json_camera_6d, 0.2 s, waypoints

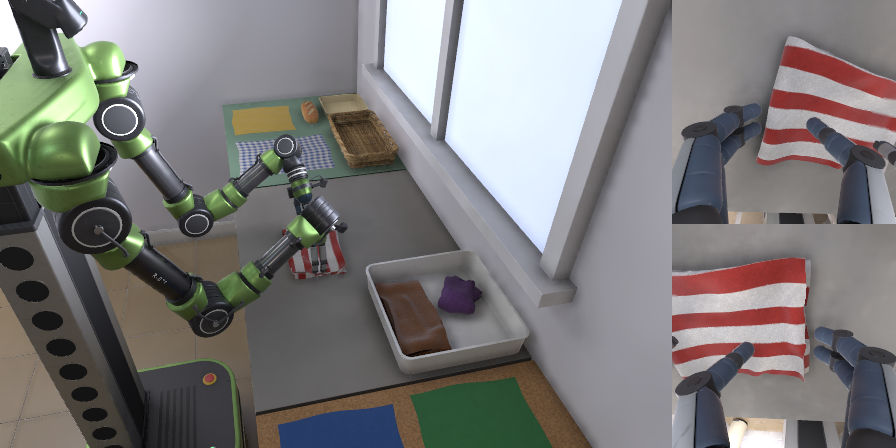R -56 97 1421, -2 74 68, 19 67 -72, 66, tips 0 -42 145, 12 41 146, -12 40 146. L -87 -6 1563, 13 83 54, 36 47 -81, 49, tips 0 34 145, 12 -33 147, -12 -33 147. Base. Camera 975, -1 -80 -60
{"right": {"position": [-0.056, 0.097, 1.421], "rotation": [0.982, -0.118, 0.151, 0.191, 0.667, -0.721], "gripper": 0.066, "thumb": [0.000, -0.042, 0.145], "index": [0.012, 0.041, 0.146], "middle": [-0.012, 0.040, 0.146]}, "left": {"position": [-0.087, -0.006, 1.563], "rotation": [0.923, -0.305, 0.236, 0.362, 0.469, -0.806], "gripper": 0.049, "thumb": [0.000, 0.034, 0.145], "index": [0.012, -0.033, 0.147], "middle": [-0.012, -0.033, 0.147]}, "base": [0.000, 0.000, 0.000]}

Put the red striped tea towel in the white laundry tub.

{"right": {"position": [-0.055, 0.116, 1.435], "rotation": [0.982, -0.117, 0.150, 0.190, 0.667, -0.721], "gripper": 0.066, "thumb": [0.000, -0.042, 0.145], "index": [0.012, 0.041, 0.146], "middle": [-0.012, 0.041, 0.146]}, "left": {"position": [-0.087, 0.011, 1.576], "rotation": [0.940, -0.213, 0.267, 0.339, 0.474, -0.813], "gripper": 0.050, "thumb": [0.000, 0.034, 0.145], "index": [0.012, -0.033, 0.147], "middle": [-0.012, -0.033, 0.146]}, "base": [0.000, 0.000, 0.000]}
